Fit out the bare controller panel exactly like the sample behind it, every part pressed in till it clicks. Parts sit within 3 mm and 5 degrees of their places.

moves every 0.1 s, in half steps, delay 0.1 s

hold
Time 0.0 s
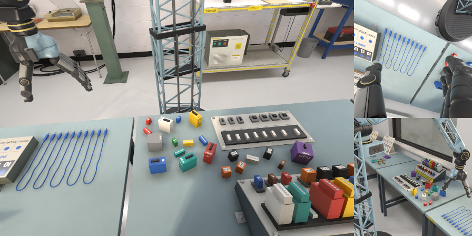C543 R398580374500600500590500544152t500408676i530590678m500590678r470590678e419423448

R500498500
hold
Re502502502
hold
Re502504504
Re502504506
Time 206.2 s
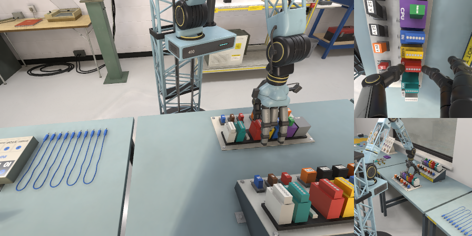C543 R578621374501600498510497401041t500468675i530595676m500531678r470595677e552460439

R500430500t500487500i500517491m500511500r500517491
R500412500t500491500i500516490r500516490
R500402500t500495501i500515489r500512491
R498406500i500513490r500506495
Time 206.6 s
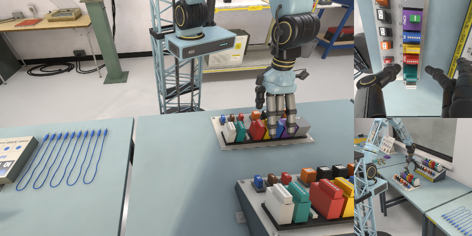C543 R578607374502600497510497401062t500457675i530613666m500542678r470613667e549454447

R500426498r500507494
R500450500
R500476500
R500492500i500501499
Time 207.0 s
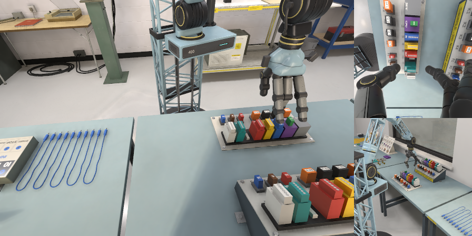C543 R578593374502600497510497401064t500455676i530624658m500543678r470615665e545448456

hold
hold
hold
hold
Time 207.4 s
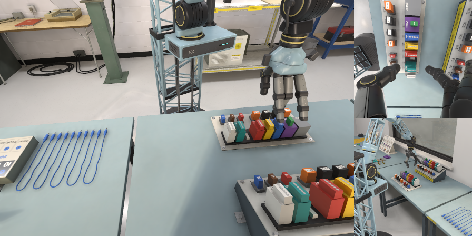C543 R578593374501600497510497401064t500455676i530624657m500543678r470615665e544447456

hold
hold
hold
hold
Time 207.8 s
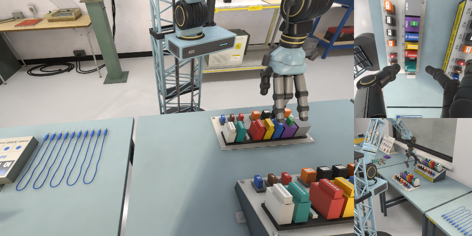C543 R578593374501600497510497401064t500455676i530624657m500543678r470615665e544448456

hold
hold
hold
hold
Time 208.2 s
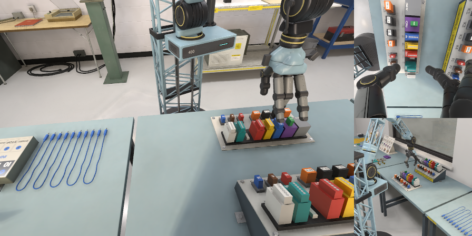C543 R578593374501600497510497401064t500455676i530624657m500543678r470615665e544448456

done
